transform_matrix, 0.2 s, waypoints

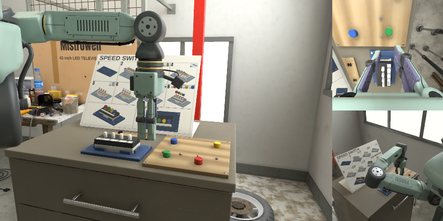R 582 -51 66, 0 1 -100, -98 -18 0, 32. Base. Camera 81 -338 246, 88 42 -22, 44 -90 1
matrix: 0.177 -0.984 0.000 0.582 -0.984 -0.177 0.013 -0.051 -0.012 -0.002 -1.000 0.066; gripper: 0.032
base: 0.000 0.000 0.000

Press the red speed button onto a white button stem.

matrix: 0.178 -0.984 0.000 0.585 -0.984 -0.178 0.007 -0.111 -0.007 -0.002 -1.000 0.065; gripper: 0.028
